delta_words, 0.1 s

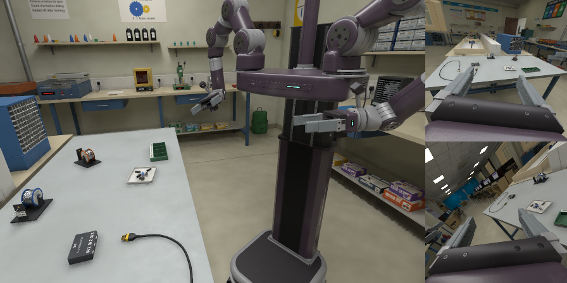R -47 218 982, -34 7 -94, -84 42 34, 94. L 250 191 618, -100 7 3, 4 12 99, 94. Base. Camera 444, -1 36 93, 100 3 0

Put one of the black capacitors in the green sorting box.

R right 1 up 1 near 2 tipaway 0 L right 1 near 2 tipaway 0 B517553524
